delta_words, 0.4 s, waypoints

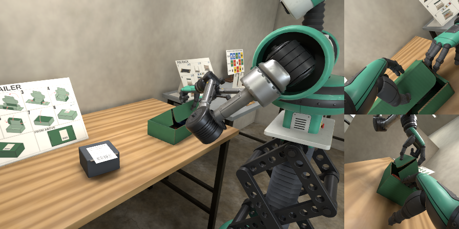R 181 469 1232, -38 82 -43, -53 -57 -63, 95, tips 15 -8 124, 21 102 125, 4 102 125, -13 102 122, -27 99 105. L 104 375 1116, -16 97 21, 60 26 -76, 55, tips 14 -12 124, 23 -82 126, 6 -83 126, -9 -40 66, -21 -39 59. Base. Camera 1308, 2 36 93, 100 -6 0

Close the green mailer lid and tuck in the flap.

R down 7 tipaway 1 tipright 1 close 15t500500500i500493502m500492501r500500500l499503498 L left 5 down 15 away 4 tipaway 1 tipleft 1 close 14t502495501i500500500m500500500r500500501l500500500 B500500500
